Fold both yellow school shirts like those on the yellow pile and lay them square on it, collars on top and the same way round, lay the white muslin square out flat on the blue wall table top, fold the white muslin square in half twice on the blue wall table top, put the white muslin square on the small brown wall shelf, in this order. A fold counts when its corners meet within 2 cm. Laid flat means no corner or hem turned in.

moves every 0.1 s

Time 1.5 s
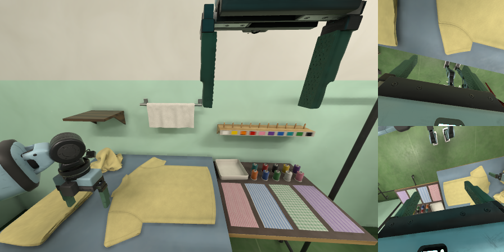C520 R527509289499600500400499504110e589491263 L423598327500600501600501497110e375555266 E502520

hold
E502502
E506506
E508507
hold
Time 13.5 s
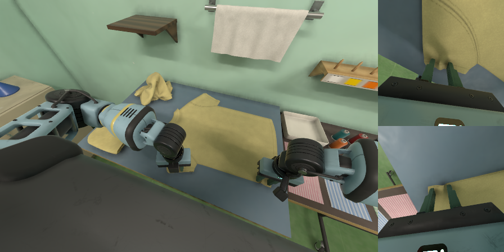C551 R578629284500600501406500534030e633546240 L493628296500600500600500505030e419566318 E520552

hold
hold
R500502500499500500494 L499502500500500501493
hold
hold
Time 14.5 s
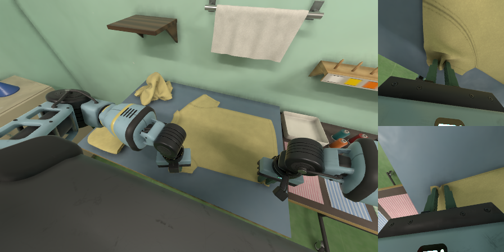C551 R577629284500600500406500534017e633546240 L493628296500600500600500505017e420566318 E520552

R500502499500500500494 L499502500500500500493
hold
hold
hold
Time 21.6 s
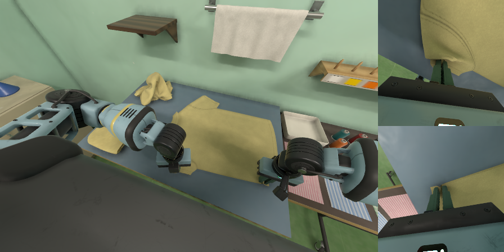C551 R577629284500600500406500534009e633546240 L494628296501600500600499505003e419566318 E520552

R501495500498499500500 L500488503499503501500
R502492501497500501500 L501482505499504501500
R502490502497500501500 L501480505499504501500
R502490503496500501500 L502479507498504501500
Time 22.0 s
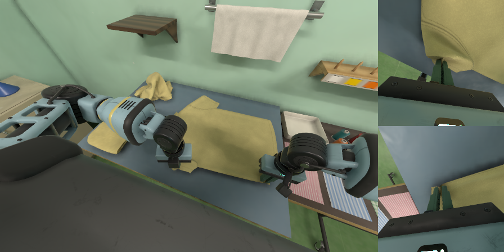C551 R578626284498600496406500534008e633544240 L494621297500600499600500499003e420563319 E520552

R502490503496500501500 L503479509498505501500
R502489504496500501500 L504478510498505501500
R502489505496499501500 L504478511498505501500e504484504
R503489506496499501500 L505478513499505501500
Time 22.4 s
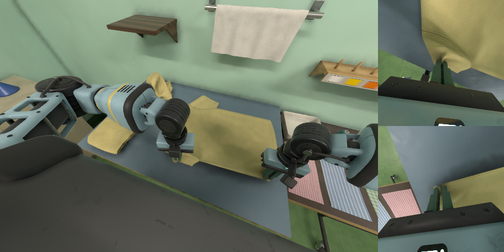C551 R578621286496599490406500533008e633542241 L495612301498600496600501492003e421557320 E520552

R503489507496500501500e496492506 L506478515499506500500
R503489508495500501500 L507479518498506501500
R503490508495500501500 L507480520498506501500
R503491509495500501500 L508482521498506501500
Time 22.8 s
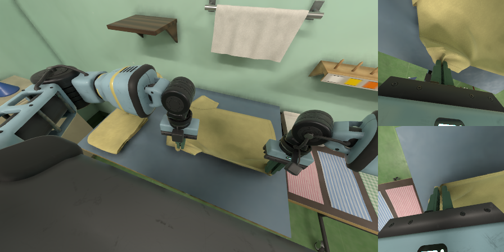C551 R579617290494598483406500533008e631540244 L498602309497600493599502483003e423551322 E520552

R504492510495499501500 L509484522498506501500
R504493511495499502500 L509486523498506500500
R504494511495500502500 L509489524499506500500
R504495512495500501500 L510492525499507501500
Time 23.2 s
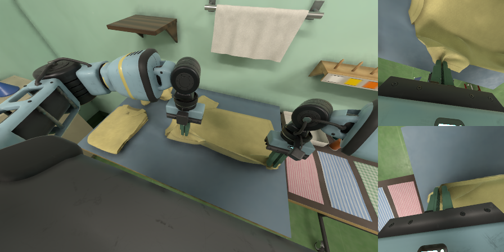C551 R581613294492597476406500533008e628539247 L502596319495599490597502474003e428548323 E520552

R504497512496500501500 L510494526498507501500
R504498512496499502500 L510497526498506501500e515494502
R504499512495499502500 L510501526499506501500
R504501513495500501500 L510504526499506500500
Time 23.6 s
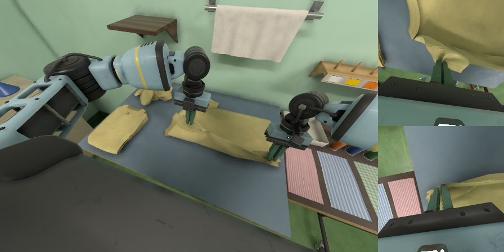C551 R583612300489594469405500532008e625540252 L507594330493599488593503464003e435547324 E520552

R504503512495500501500 L509508525498506500500
R504504511495500501500 L509510524499507501500
R504505510495500502500 L508512522499507501500
R504506510496499502500 L508514521499506500500
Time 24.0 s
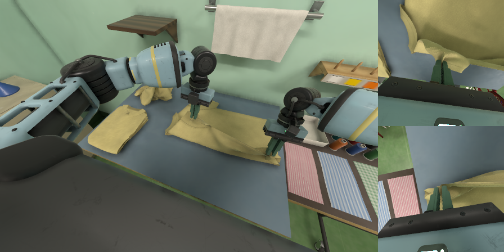C551 R585614305487591462405500532008e620543257 L511599340490598485589502455003e443548324 E520552

R503507509496499501500 L507516520499506500500
R503508508496500501500 L506518518499506501500
R503509507496500501500 L506520516499506501500
R502509507496500501500 L506520514499505500500
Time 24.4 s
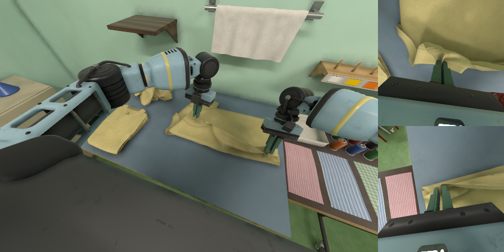C551 R586617308485589456405500532008e615547262 L514606348488598483585502447003e451552323 E520552

R502509506496500501500 L505520512499505500500
R501510504496499501500 L503521510499505501500
R501510503496499501500 L503521509499505501500
R501509503497500501500 L503519508499505500500
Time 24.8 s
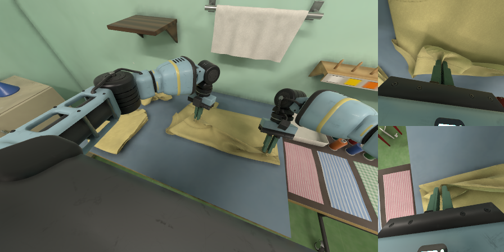C551 R586621311484585450405500531008e609551266 L515615353486597482581501441003e458556322 E520552

R501509502497500501500 L502519506499505500500
R501508501497500501500 L501518504499504501500
R501507501498500501500 L501516503499503501500
R500504501 L501509502500502500500
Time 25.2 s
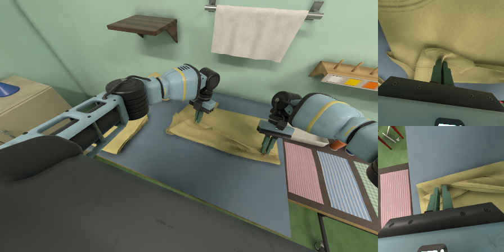C551 R587625311482583447405500531008e605555268 L516623355484597481577500436003e464560320 E520552

hold
L499500500
hold
R501499500499500500500 L500499500
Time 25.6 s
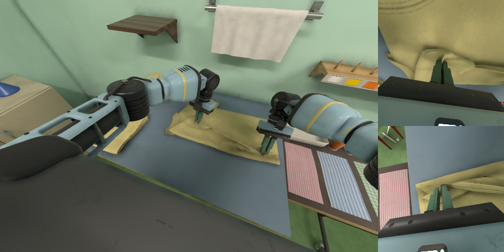C551 R587625311482583447405500531008e605555268 L516624355484597481577500436003e464560320 E520552

R500494498498500500500 L499493497498500502500e502493501
R499489495497500500500 L497486494497500503500
R498487494497500501500 L497484493496500503500
R498487493497499501500 L496486492496500503500
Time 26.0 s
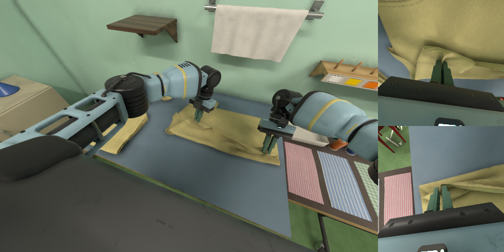C551 R586621310482581444405500531008e606554268 L515619353481596478577500436003e464557320 E520552

R498489494497499501500 L496488492496500503500
R498491494497500501500 L496490493496500504500
R498494494497500501500 L497493493496500504500
R498496494496500501500 L498496492496500503500
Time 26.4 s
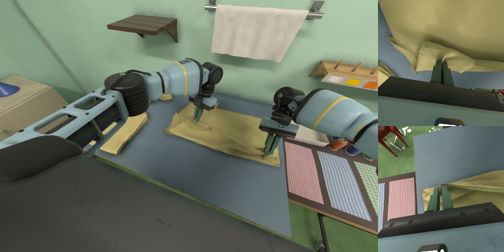C551 R585617307481578440405500531008e607552267 L514614350476593472577500436003e464555320 E520552

R498498494496500501500 L497498493497500503500
R498499494497500501500 L497499493497501502500
R498500494497500501500 L497500493497501502500
R498501493497500501500e500499500 L497501493498500502500
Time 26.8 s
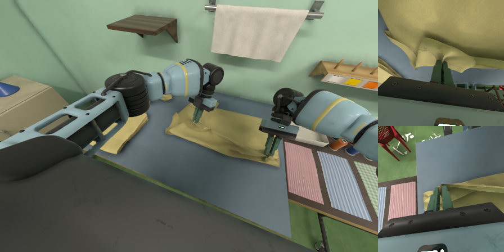C551 R584616304480575437405500531008e607553267 L513614347473591468577500436003e464556320 E520552

R498502494497500501500 L497503493498500502500
R498502494497500501500 L497504494497500502500
R498504494496500502500 L497506493497500503500
R499504494497500501500 L498506494498500502500
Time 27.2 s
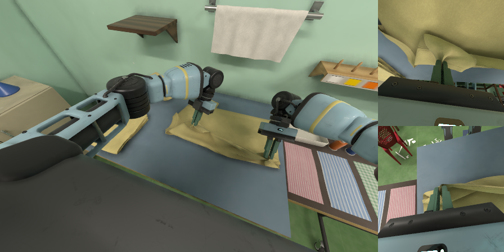C551 R583618302478571433405500531008e607554267 L511616344470589464577500436003e465558320 E520552

R499503497 L498504496499500501500
R499501499499500500500
hold
hold
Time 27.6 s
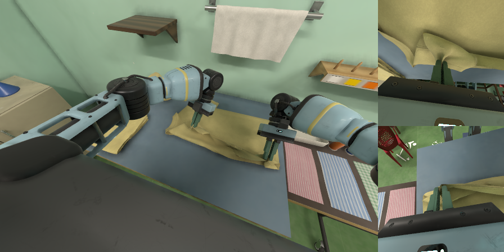C551 R583619301478569432405500531008e607555267 L511617343470588463577500436003e464558320 E520552

hold
R500497499 L499489496500498500500e493491504
R500495497 L497479491500495500500e485482507
R500494496 L495475489500493500500e482479508
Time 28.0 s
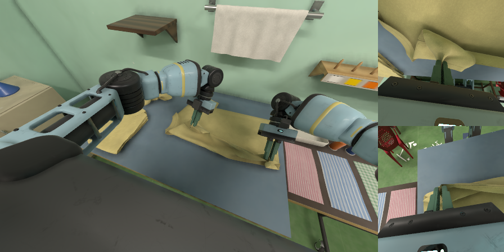C551 R583617300478570432405500531008e608554266 L510611340471588462580500440003e461555321 E520552

R499495497 L495476488499493500500e483480506
R499496497 L495479488499493500500e483484505
R499496496 L495480488500493500500e484484504
R499497495 L495483487500494501500e484484502
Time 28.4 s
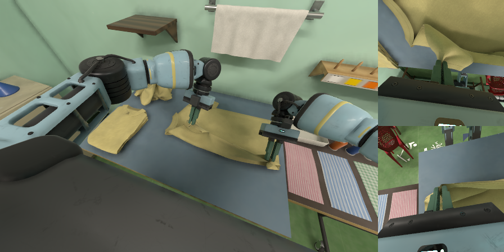C551 R582615298478570432405500531008e610553265 L508602335475588460586500448003e453547324 E520552

R499497496 L495485487500494500500e484487502
R499498496 L495491486499493500500e484494502
R499498496 L494493487499493500500
R499500495 L493496486500494500500
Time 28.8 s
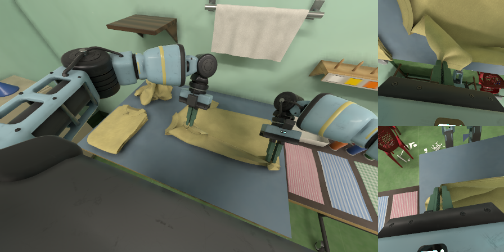C551 R582614296478570432405500531008e612551264 L506598329479588457590500457003e446543324 E520552

R498500495 L493498484501494500500
R498501494 L492500481501495500500
R498501493 L492500480501495499500
R498501492 L491500480501495499500
